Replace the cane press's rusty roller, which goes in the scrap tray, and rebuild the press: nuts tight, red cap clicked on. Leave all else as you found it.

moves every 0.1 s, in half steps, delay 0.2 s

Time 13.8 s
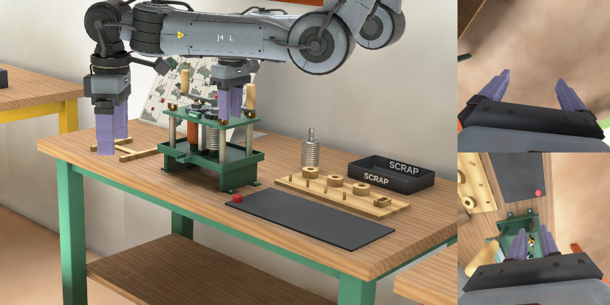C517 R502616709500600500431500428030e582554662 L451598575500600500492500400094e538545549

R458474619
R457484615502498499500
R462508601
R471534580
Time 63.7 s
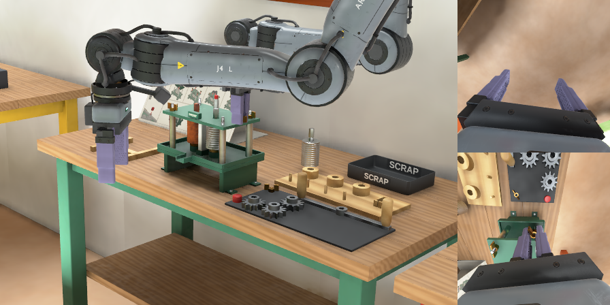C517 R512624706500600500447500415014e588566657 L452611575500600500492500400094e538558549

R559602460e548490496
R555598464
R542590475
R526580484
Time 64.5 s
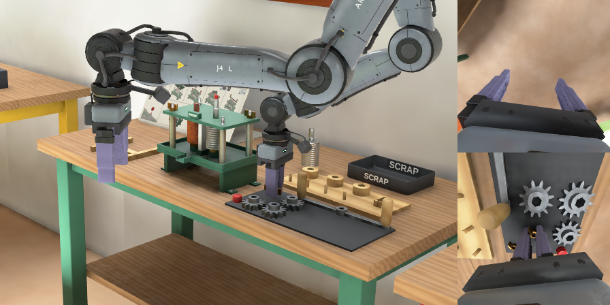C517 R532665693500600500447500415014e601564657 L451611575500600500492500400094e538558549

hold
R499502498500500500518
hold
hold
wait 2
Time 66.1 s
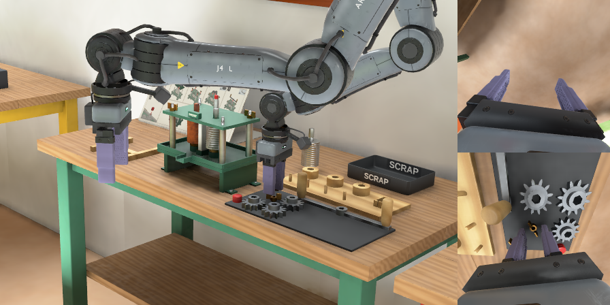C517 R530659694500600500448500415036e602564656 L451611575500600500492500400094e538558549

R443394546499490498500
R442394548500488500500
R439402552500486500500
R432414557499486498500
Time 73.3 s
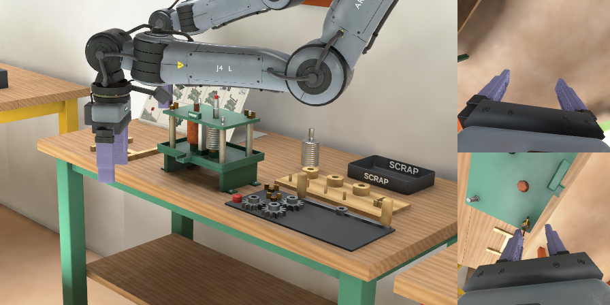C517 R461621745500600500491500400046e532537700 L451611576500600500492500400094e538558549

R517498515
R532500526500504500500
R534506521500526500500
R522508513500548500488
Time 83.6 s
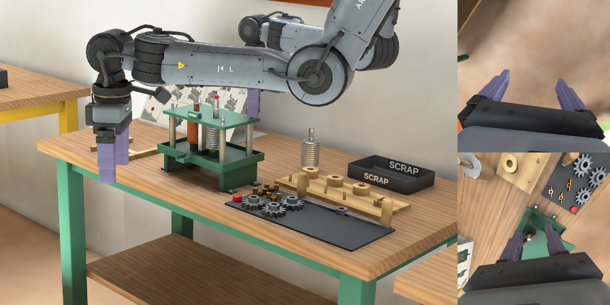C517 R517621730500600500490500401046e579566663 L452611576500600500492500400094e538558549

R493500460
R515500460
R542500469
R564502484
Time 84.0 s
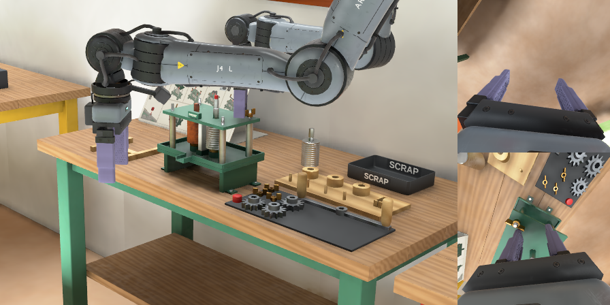C517 R510621725500600501490501400046e577566665 L451611576500600500492500400094e538558549

R563504508
R539502528
R505498541
R484498543
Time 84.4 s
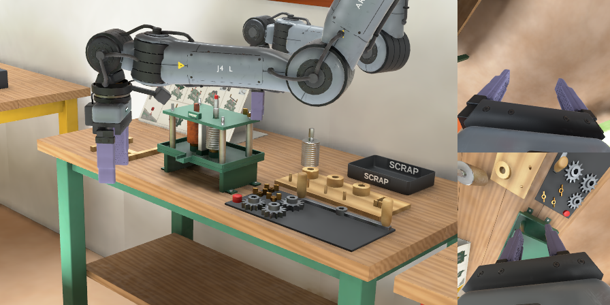C517 R522621723500600500490500400046e583566657 L452611575500600500492500400094e538558549

R458498531
R435496515
R442496499
R467498487
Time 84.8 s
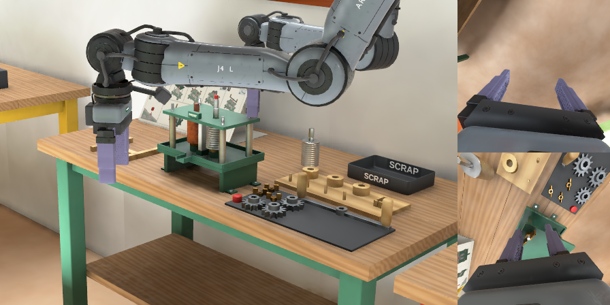C517 R517621730500600500490500401046e579566663 L452611576500600500492500400094e538558549

R490502487
R501502497
R517500515
R531500524500504500500
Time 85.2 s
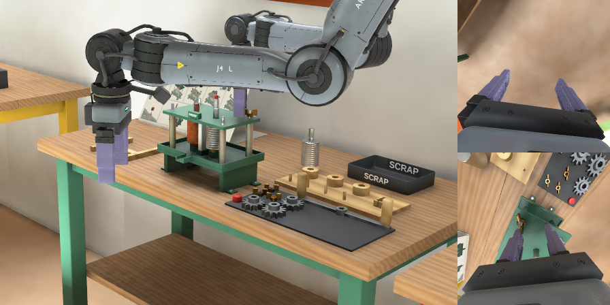C517 R510621728500600500490500400046e576565666 L451611575500600500492500400094e538558549

R531504520500526500500
R522508513500548500488
R511510506500556500500
R505508502500554500460
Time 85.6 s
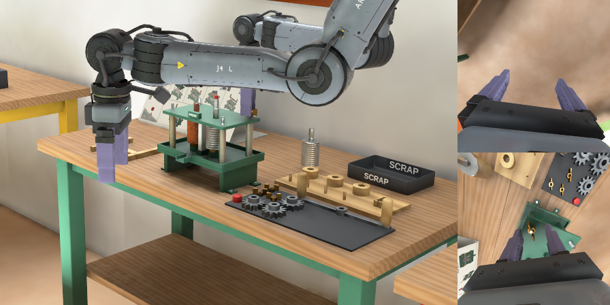C517 R516622732500600500476500403046e577566666 L451611575500600500492500400094e538558549

R502506499500534500460
R500502500500510500460
R500500500500500500468
hold
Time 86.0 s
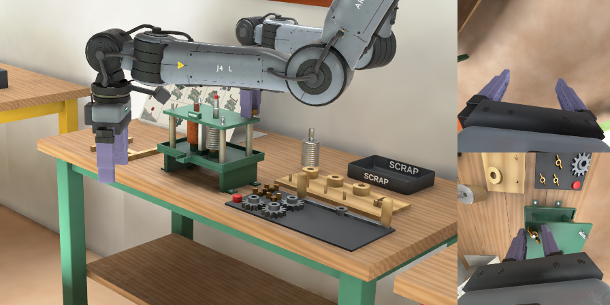C517 R517623733500600500448500415032e578566666 L451611575500600500492500400094e538558549

hold
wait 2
R500476500
R506460493
R527480464
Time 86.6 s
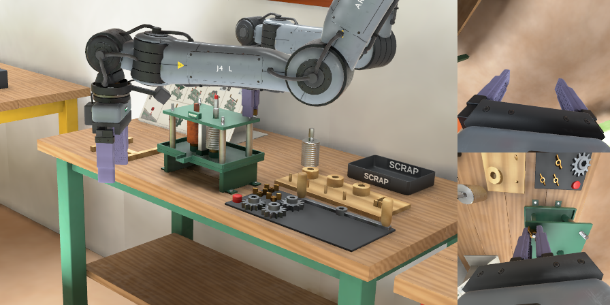C517 R517623733500600500448500415014e578566666 L451611575500600500492500400094e538558549

R549518432
R556560423
R549588434
R544598442
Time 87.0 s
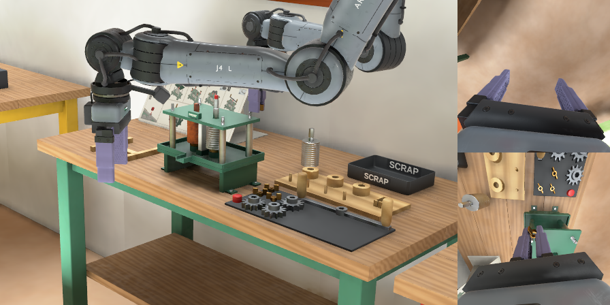C517 R522620725500600500448500415014e584566658 L451611576500600500492500400094e538558549

R542602443
R541602441
R539600446
R528590461
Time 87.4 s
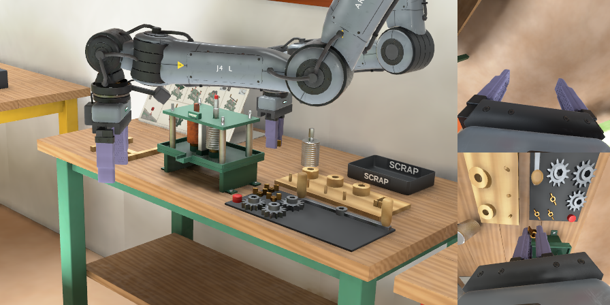C517 R533641711500600500448500415014e596564650 L451611575500600500492500400094e538558549

R517578476
R509560490
R503540497
R500518500
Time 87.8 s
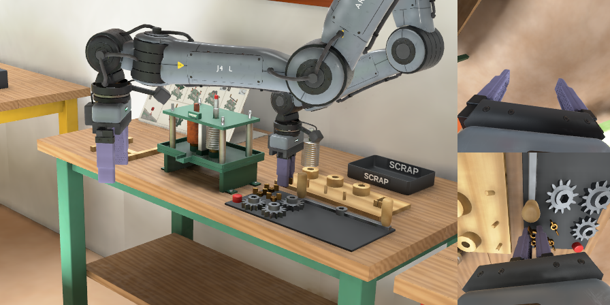C517 R539661702500600500448500415014e599564649 L451611575500600500492500400094e538558549

hold
hold
R500502500500500500518
hold
hold
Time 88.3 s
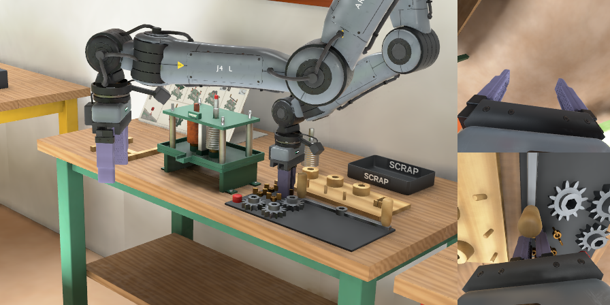C517 R540667702500600500448500415014e597564651 L451611575500600500492500400094e538558549

hold
hold
hold
hold
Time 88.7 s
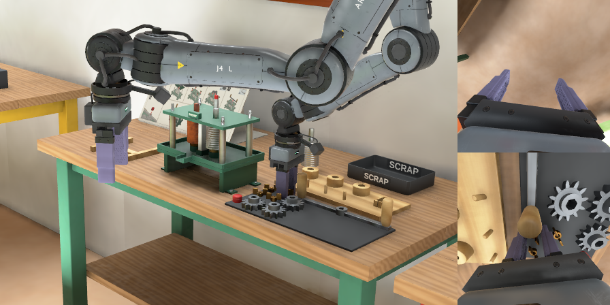C517 R540667702500600500448500415032e597564651 L451611575500600500492500400094e538558549

hold
R500494500 L500496500
R500482500e503482501 L500482500e500482500
R500468500e501464502 L500466500e500464500
R498460501e499456503 L500460500e500456500
R499464498e498462501 L500466500e500462500
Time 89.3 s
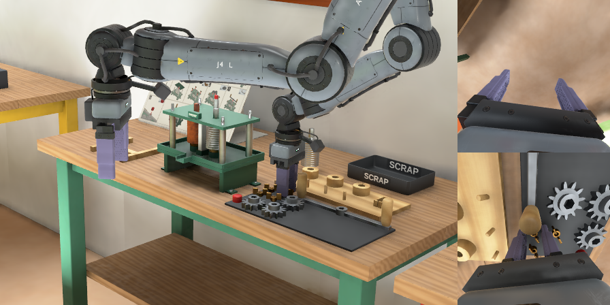C517 R540665702500600500448500415032e598563651 L451609575500600500492500400094e538557549

R502476499e500474500 L500476500e500476500
hold
hold
hold
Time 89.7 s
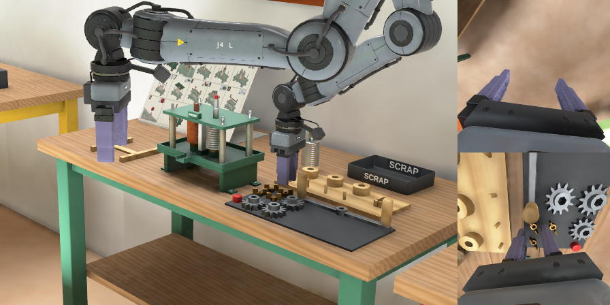C517 R540658702500600500448500415032e598555651 L451601575500600500492500400094e538548549

hold
L500500500
R494492502500500500497
R482476509500502500497
R465454516500504500500
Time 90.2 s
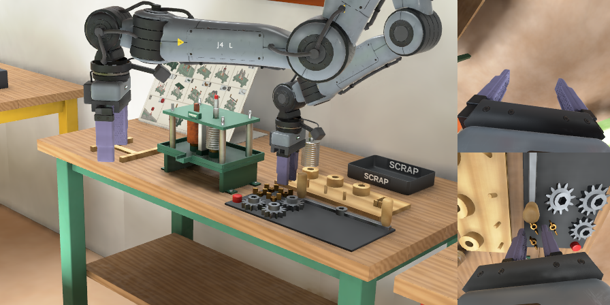C517 R540657702500600500448500415032e598555651 L451601575500600500492500400094e538548549

R446426525500506500500
R434408534500508500500
R428402536500508500500
R428402536499508498500
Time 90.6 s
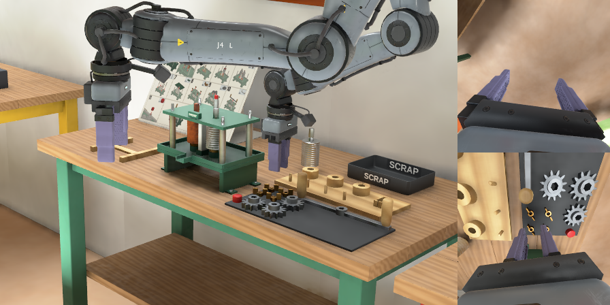C517 R534650704500600500446500416029e596555651 L451601575500600500492500400094e538548549

R428404536499508498500
R423412539500508500500
R412432543500510500500
R401454549500510500500
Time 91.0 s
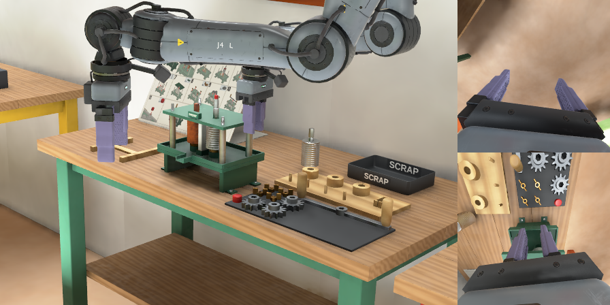C517 R517625713500600500440500420029e587556658 L451601576500600500492500400094e538548549

R392474553500510500500
R395498551500512500500
R412526545500510500500
R441546529500506500500
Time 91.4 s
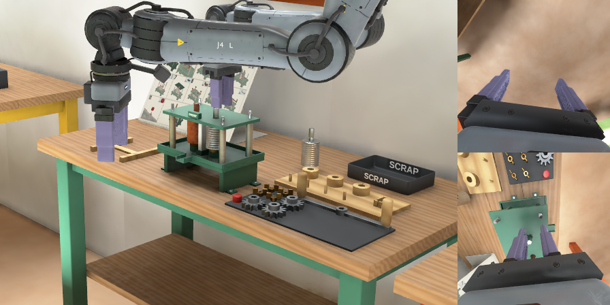C517 R495614724500600500434500425029e569555671 L451601576500600500492500400094e538548549

R473546513
R494534502501500502471
R502518499501500502500
hold
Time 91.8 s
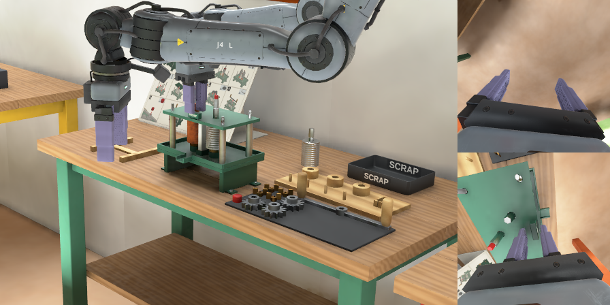C517 R481621730501600500430500428029e554549680 L451601576500600500492500400094e538548549

hold
hold
hold
hold
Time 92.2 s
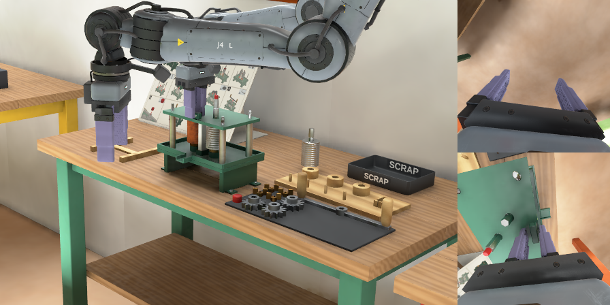C517 R481624731500600500430500428025e553549680 L451601576500600500492500400094e538548549

hold
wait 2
R502486499
R502470499
R501448502
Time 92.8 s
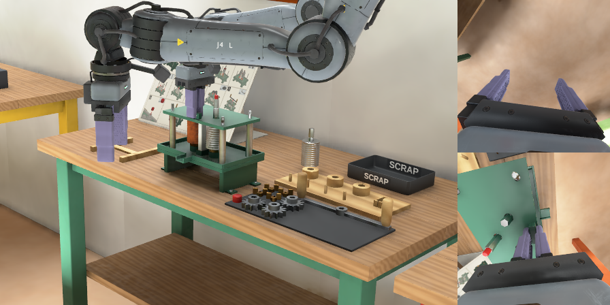C517 R481624730500600500430500428013e553549680 L451601575500600500492500400094e538548549

R501434502
R502430499
R503426497
R517436478
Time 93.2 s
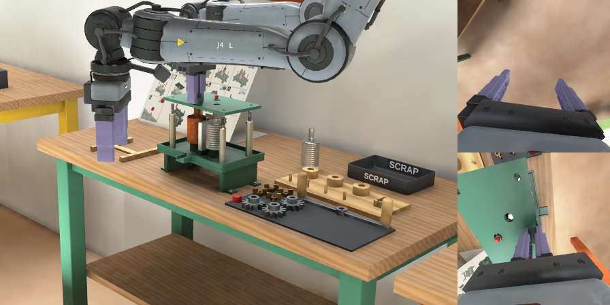C517 R481613730499600499430499428013e555550679 L451601575500600500492500400094e538548549

R535454457
R550478436
R555492427
R557498426
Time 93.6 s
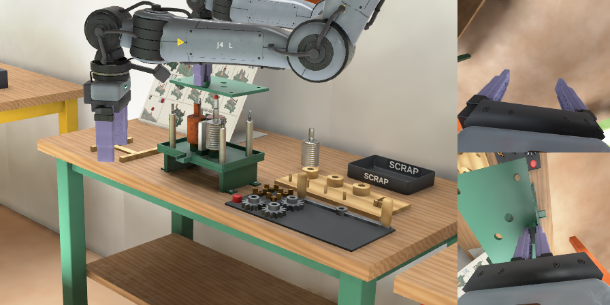C517 R487601723499600500430499428013e561553675 L451601575500600500492500400094e538548549

R559502426
R560508427
R557516426
R557520426
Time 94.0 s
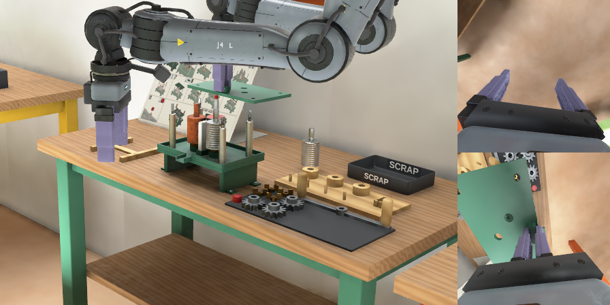C517 R500602706499600499430499428013e578556666 L451601575500600500492500400094e538548549

R556524429
R557528431
R555532431
R555534431
